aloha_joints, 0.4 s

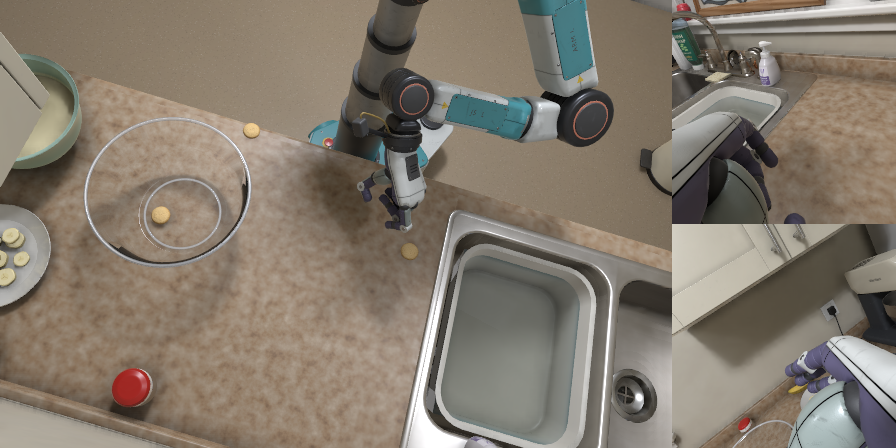R joints 37 34 -15 107 -103 57 -125, 558 -90 397, 0 95 -32, 100 2 4, 93, tips 15 -10 122, 21 103 119, 4 105 123, -13 105 119, -28 101 98. L joints -22 47 5 136 2 -103 124, 333 423 130, 44 3 -89, 10 -100 1, 25, tips 16 -17 106, 16 -79 105, 7 -36 86, -8 -31 79, -18 -32 70. Torso joints 585. Camera 619 607 950, -24 -23 -94, -87 49 11
[-0.378, 0.821, 0.083, 2.379, 0.027, -1.801, 2.162, 0.27, 0.016, -0.017, 0.106, 0.016, -0.079, 0.105, 0.007, -0.036, 0.086, -0.008, -0.031, 0.079, -0.018, -0.032, 0.070, 0.643, 0.592, -0.259, 1.873, -1.798, 1.000, -2.178, 1.00, 0.015, -0.010, 0.122, 0.021, 0.103, 0.119, 0.004, 0.105, 0.123, -0.013, 0.105, 0.119, -0.028, 0.101, 0.098, 0.585]

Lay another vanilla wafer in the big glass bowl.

[-0.651, 0.722, 0.230, 2.330, -0.063, -1.690, 2.295, 0.27, 0.016, -0.017, 0.107, 0.016, -0.079, 0.105, 0.007, -0.036, 0.087, -0.008, -0.031, 0.078, -0.017, -0.032, 0.070, 0.645, 0.593, -0.259, 1.874, -1.800, 1.002, -2.175, 1.00, 0.015, -0.010, 0.122, 0.021, 0.103, 0.119, 0.004, 0.105, 0.123, -0.013, 0.105, 0.119, -0.028, 0.101, 0.098, 0.585]
